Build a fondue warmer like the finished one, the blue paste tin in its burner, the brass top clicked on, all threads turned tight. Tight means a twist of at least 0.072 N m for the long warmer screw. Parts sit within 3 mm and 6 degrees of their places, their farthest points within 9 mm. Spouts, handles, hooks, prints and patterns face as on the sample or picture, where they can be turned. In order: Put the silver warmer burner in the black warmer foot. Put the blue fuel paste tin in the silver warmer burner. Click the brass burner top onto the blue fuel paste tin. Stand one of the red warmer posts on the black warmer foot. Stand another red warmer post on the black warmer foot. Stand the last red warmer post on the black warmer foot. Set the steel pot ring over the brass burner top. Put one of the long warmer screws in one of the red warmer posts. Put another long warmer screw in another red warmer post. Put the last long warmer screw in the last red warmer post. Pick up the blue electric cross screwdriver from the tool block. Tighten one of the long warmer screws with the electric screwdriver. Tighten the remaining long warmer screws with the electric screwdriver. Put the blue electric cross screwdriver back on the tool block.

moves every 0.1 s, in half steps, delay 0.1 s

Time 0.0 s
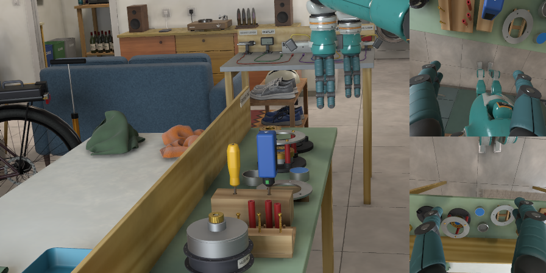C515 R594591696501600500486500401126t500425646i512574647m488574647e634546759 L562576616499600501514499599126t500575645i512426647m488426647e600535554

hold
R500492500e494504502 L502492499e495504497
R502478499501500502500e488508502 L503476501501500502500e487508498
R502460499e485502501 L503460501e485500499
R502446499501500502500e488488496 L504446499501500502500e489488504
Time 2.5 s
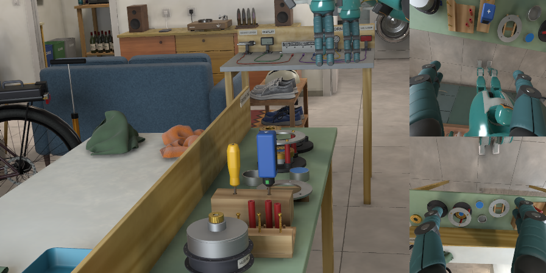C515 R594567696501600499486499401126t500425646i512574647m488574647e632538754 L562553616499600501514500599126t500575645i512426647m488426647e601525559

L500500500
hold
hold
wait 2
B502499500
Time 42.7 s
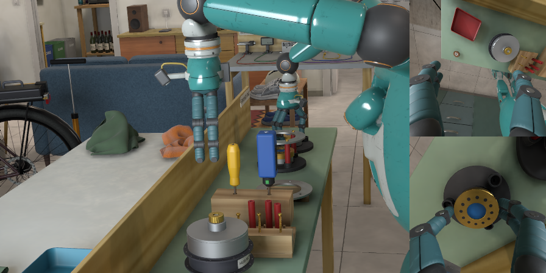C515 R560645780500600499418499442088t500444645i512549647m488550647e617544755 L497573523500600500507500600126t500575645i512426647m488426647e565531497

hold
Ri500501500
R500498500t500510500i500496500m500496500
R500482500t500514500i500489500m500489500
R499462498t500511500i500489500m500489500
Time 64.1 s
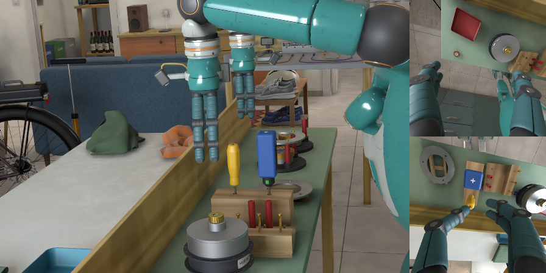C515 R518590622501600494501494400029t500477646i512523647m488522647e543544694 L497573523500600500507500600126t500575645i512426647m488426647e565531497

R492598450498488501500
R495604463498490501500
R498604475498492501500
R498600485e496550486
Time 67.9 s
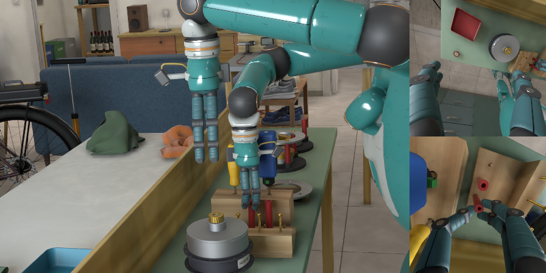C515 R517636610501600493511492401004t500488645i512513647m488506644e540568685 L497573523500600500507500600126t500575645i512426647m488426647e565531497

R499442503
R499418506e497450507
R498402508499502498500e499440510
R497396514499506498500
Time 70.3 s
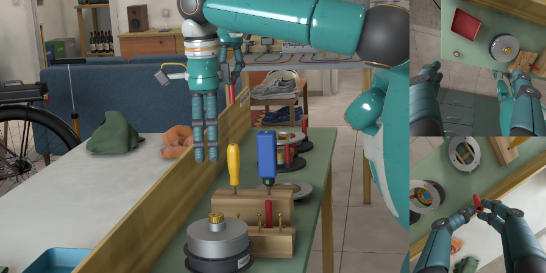C515 R512581702495598480425483436004t500488645i512513647m488506644e584542745 L497573523500600500507500600126t500575645i512426647m488426647e565531496

R524538601496532500500
R524540598496532500500
R528542596496530500500t500507498i500487495
R531544594497530502500
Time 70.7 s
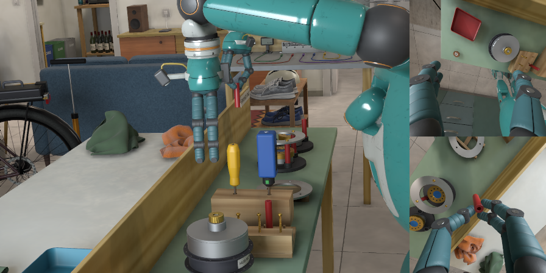C515 R517590724489597478412480457004t500488645i512513647m488506644e599542751 L497573523500600500507500600126t500575645i512426647m488426647e565531496

R534544595497530502500
R535546594497530502500t500509497i500486495m500499500
R538548590497530502500
R539548589497530502500
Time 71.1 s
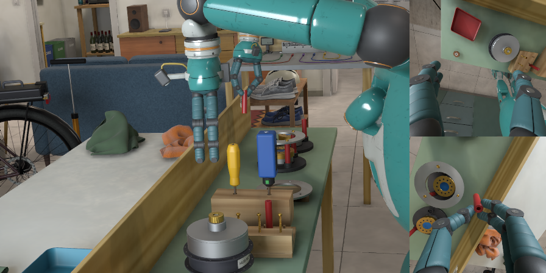C515 R524600744483596478405478479004t500488646i512513647m488505644e611540753 L497573523500600500507500600126t500575645i512426647m488426647e565531497

R541548588497530502500t500508497i500487495
R543550586497528502500t500506497i500488495m500501500
R546550584498528504500t500505498i500489496m500502501
R548550583498528504500i500490496
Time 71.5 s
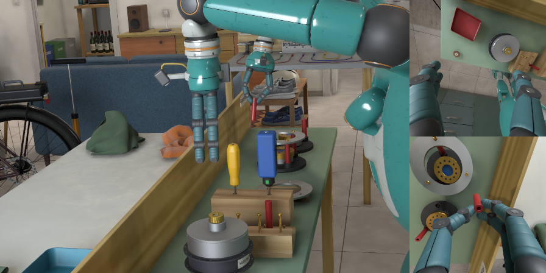C515 R533611764476595480403476501004t500488646i512513647m488505644e618538753 L497573523500600500507500600126t500575645i512426647m488426647e565531496

R549552581498528504500i500489496
R549552581498528504500i500488495
R550550575497526502500i500489495
R547548570497524502500
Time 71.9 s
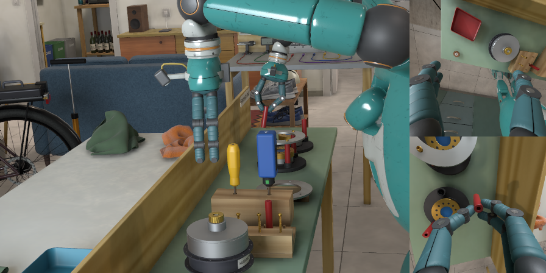C515 R544623782470594484406474523005t500488646i512513647m488507645e620539753 L497573523500600500507500600126t500575645i512426647m488426647e565531496

R534542550499518503500
R520534528501510502500
R509518511
Rt500507497i500489496
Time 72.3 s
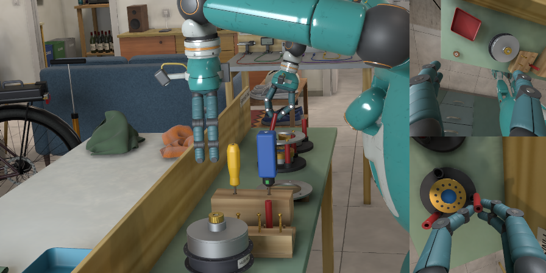C515 R551631792467593487410473534005t500487646i512513647m488507645e619542754 L497573523500600500507500600126t500575645i512426647m488426647e565531497

hold
hold
hold
hold
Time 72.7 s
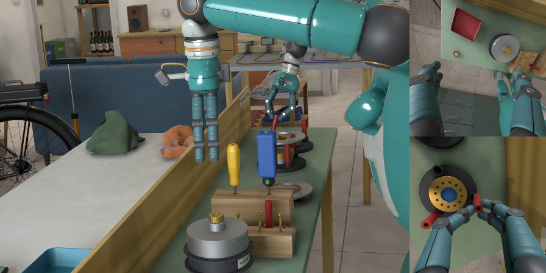C515 R551631792467593487410473534005t500488646i512513647m488507645e619542754 L497573523500600500507500600126t500575645i512426647m488426647e565531497

hold
R497500499
hold
hold
hold
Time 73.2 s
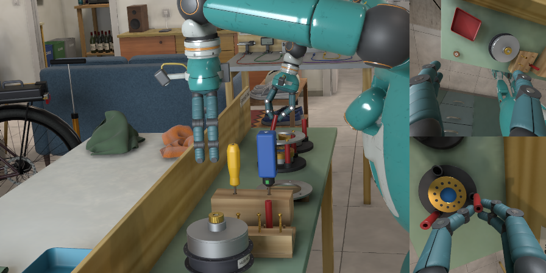C515 R550631792467593487410473534005t500488646i512513647m488507645e619542754 L497573523500600500507500600126t500575645i512426647m488426647e565531497

R503506501497500499500
R506512501496500498500
R506514501
R503508501
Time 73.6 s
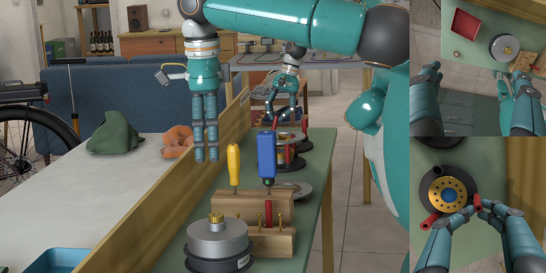C515 R551633792468594485410474534005t500488646i512513647m488507645e618544755 L497573523500600500507500600126t500575645i512426647m488426647e565531497

R503504501
R503504501
R501502502501500494500
R497500499505500490500
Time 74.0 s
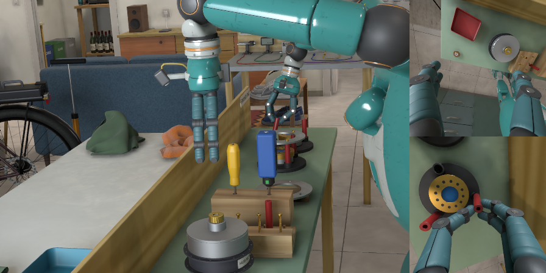C515 R552634792468594485409475534005t500488646i512513647m488507645e618544755 L497573523500600500507500600126t500575645i512426647m488426647e565531497

R490500495511500484500
R487500491512500478500
R484498489516500476500
R482500490516500476500e473504498
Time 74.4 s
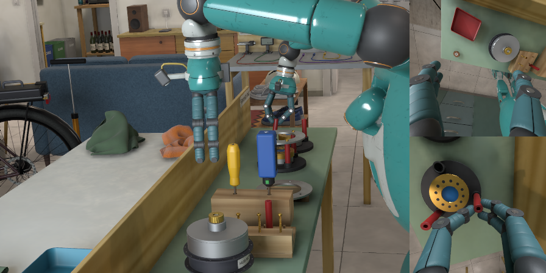C515 R550635791482598493407485532005t500488646i512513647m488507645e615545755 L497573523500600500507500600126t500575645i512426647m488426647e565531497

R483502492512500481500
R487502494509500487500
R496508498
hold
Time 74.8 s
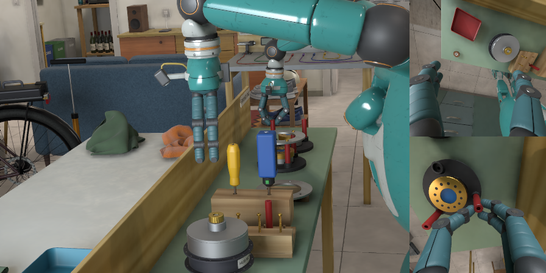C515 R547635789494600501405494531005t500488646i512513647m488507645e610546754 L497573523500600500507500600126t500575645i512426647m488426647e565531497

R500502500
hold
hold
hold
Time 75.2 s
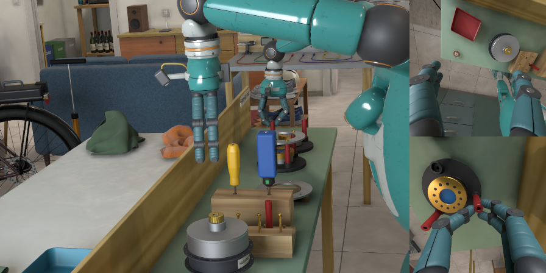C515 R547636789494600501405494531005t500488646i512513647m488507645e610547754 L497573523500600500507500600126t500575645i512426647m488426647e565531497

hold
hold
R503502501
hold
hold
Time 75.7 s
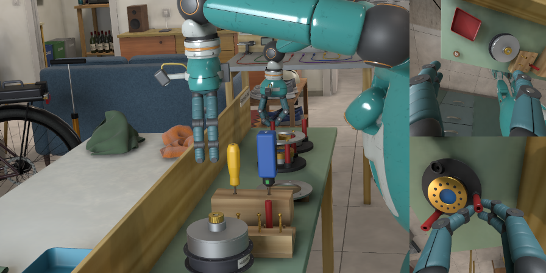C515 R547636789494600501405494531005t500488646i512513647m488507645e610547754 L497573523500600500507500600126t500575645i512426647m488426647e565531497

hold
R500498500t500504499i500494498
Rt500499500i500499500
R498496501t500498500i500501500m500502500
Rt500497500i500503500m500503500
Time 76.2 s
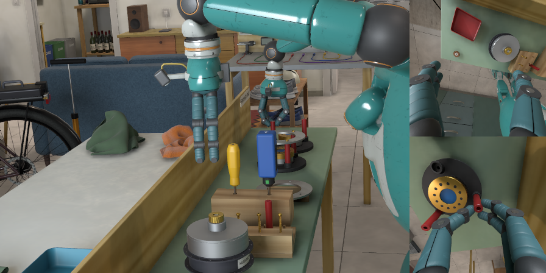C515 R547635789494600501405494531007t500486646i512514648m488507645e611546754 L497573523500600500507500600126t500575645i512426647m488426647e565531497

Rt500497499i500504499m500505500
Rt500493500i500507500m500510501
Rt500492499i500507499m500511501
Rt500494500m500510502
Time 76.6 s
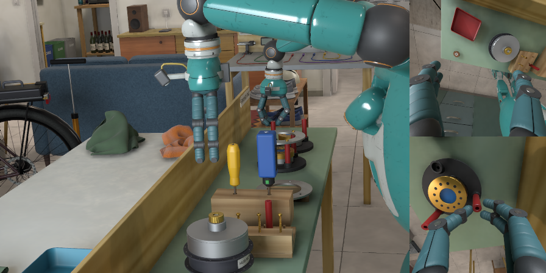C515 R547635789494600501405494531021t500480646i512520647m488515645e610546754 L497573523500600500507500600126t500575645i512426647m488426647e565531497

Rm500506501
R502498499i500501500
R502492499m500502500
R500482496t500499500m500502500
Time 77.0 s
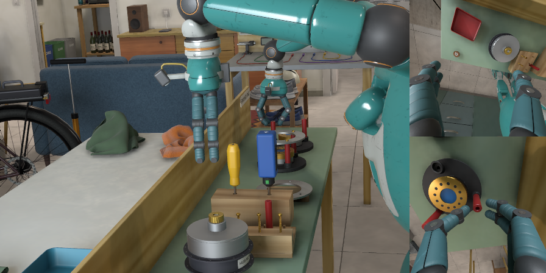C515 R547635789494600501405494531028t500477645i512522647m488521646e611546754 L497573523500600500507500600126t500575645i512426647m488426647e565531497

R497468473
R494456445
R491452423
R490452409500498500500
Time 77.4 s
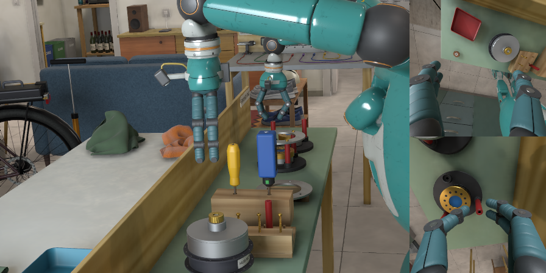C515 R546626779494600501405494531029t500476645i512523647m488523646e616540754 L497573523500600500507500600126t500575645i512426647m488426647e565531497

R488454403
R488456403500498500500
R488458403
R487458401
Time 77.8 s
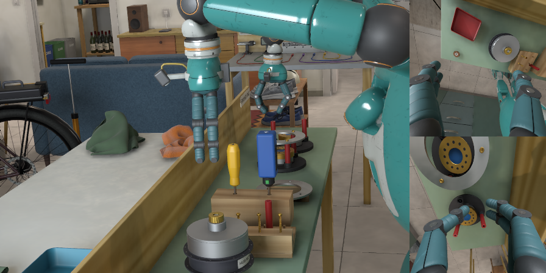C515 R544616757494600502405493529029t500476645i512523647m488523646e620536753 L497573523500600500507500600126t500575645i512426647m488426647e565531497

R489458400497498499500
R490462402497496499500
R488462399
R486462400500498500500
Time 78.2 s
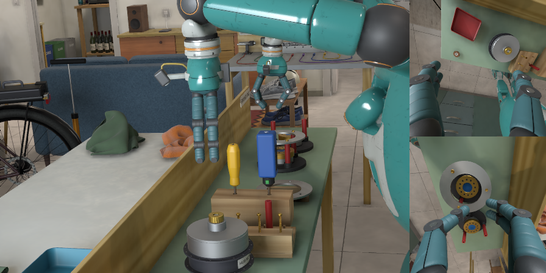C515 R542607735494600501404494528029t500476645i512523647m488523646e618536752 L497573523500600500507500600126t500575645i512426647m488426647e565531497

R488464399500498500500
R489464400
R488464399498498501500e443506496
R487466397e430504487
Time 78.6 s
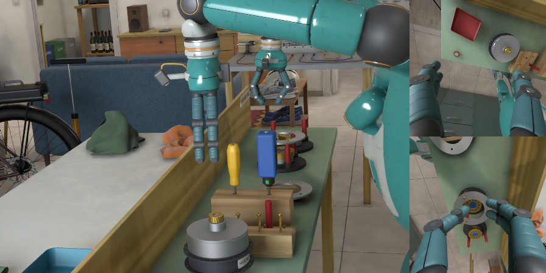C515 R539599713493600501404493526029t500476645i512523647m488523646e607538752 L497573523500600500507500600126t500575645i512426647m488426647e565531497

R487468397500498500500e424506484
R489472396499496498500e418506479
R488468399
R487470397
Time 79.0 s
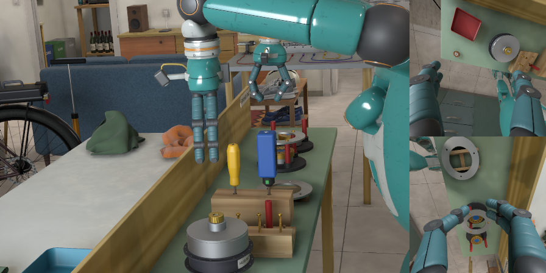C515 R537591690494600501403494524029t500476645i512523647m488523646e589539747 L497573523500600500507500600126t500575645i512426647m488426647e565531497

R489472396498498501500
R488474394
R488478394
R488480394500498500500
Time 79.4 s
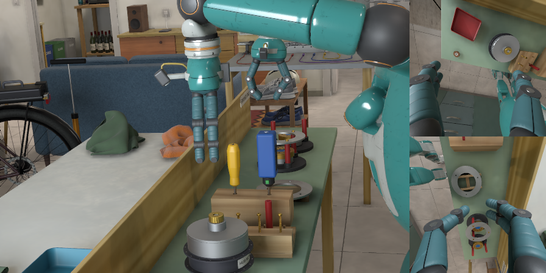C515 R535586667494600501403494523029t500476645i512523647m488523646e569538734 L497573523500600500507500600126t500575645i512426647m488426647e565531497

R488484394500496500500e426484421
R488488394e435482416
R488492394498498501500
R488496394498498501500
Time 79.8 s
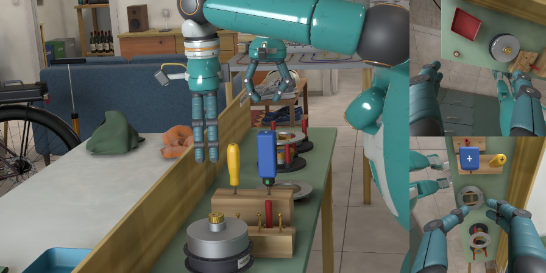C515 R532583644494600501402494521029t500476645i512523647m488523646e554535715 L497573523500600500507500600126t500575645i512426647m488426647e565531497

R486506393498498501500
R488516394498496501500
R489532400
R491550411
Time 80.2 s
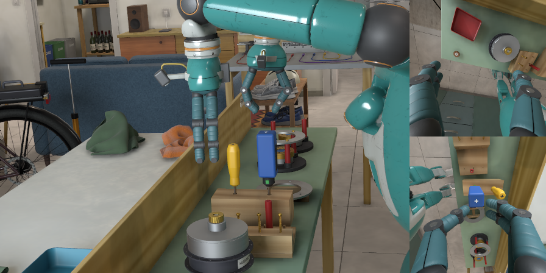C515 R530587621494600501402494519029t500476645i512523647m488523646e545536694 L497573523500600500507500600126t500575645i512426647m488426647e565531497

R492574432498498501500e479532440
R495590458
R497596481
R498598494
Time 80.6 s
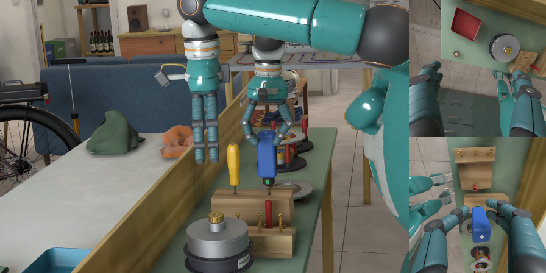C515 R529605610494600500402494519029t500476645i512523647m488523646e541546685 L497573523500600500507500600126t500575645i512426647m488426647e565531497

R500596500
R499590503
R501574502
R500552500500500500500
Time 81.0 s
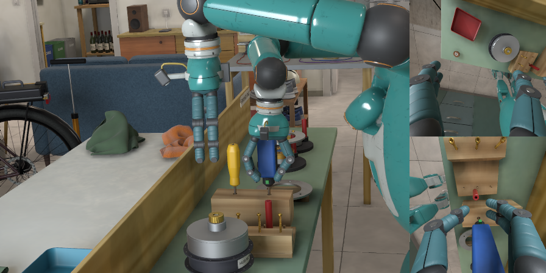C515 R529624610494600500402494519029t500476645i512523647m488523646e540557684 L497573523500600500507500600126t500575645i512426647m488426647e565531497

R500528500e501508497
hold
hold
hold
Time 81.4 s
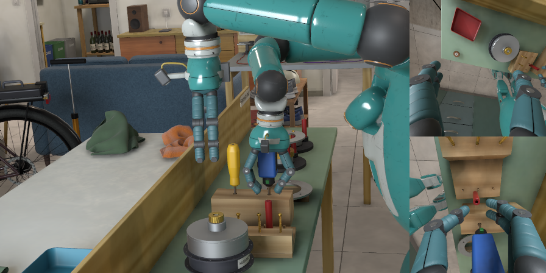C515 R529628610493600500402493519029t500476645i512523647m488523646e540558684 L497573523500600500507500600126t500575645i512426647m488426647e565531497

hold
hold
R499512503
R500526504
R502532503502500499500
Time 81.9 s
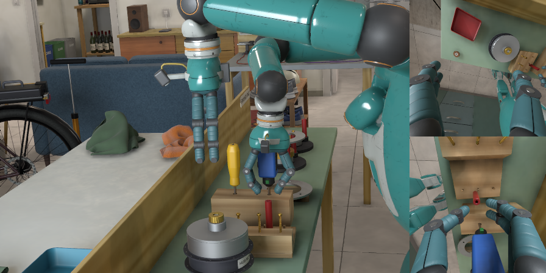C515 R529630610494600500402494519029t500476645i512523647m488523646e540560684 L497573523500600500507500600126t500575645i512426647m488426647e565531497

R501532502
R500528500
R500522500
hold
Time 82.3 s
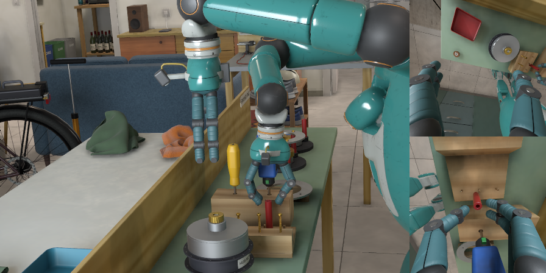C515 R529636610494600501402494519029t500476645i512523647m488523646e540563683 L497573523500600500507500600126t500575645i512426647m488426647e565531497

R500502500
Rt500504500i500496500m500496500
Rt500505500i500495500m500495500
Rt500505500i500495500
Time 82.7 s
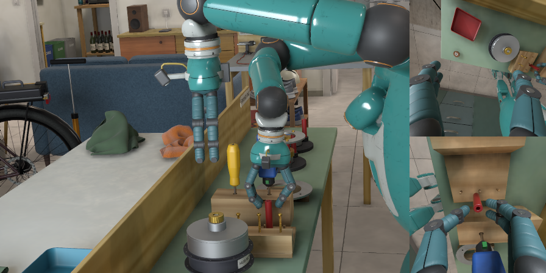C515 R529637610494600501402494519024t500479645i512520647m488520646e540564683 L497573523500600500507500600126t500575645i512426647m488426647e565531497

Rt500505500i500495500m500495500
Rt500505500i500495500m500495500
Rt500505500i500495500m500495500
Rt500505500i500495500m500495500
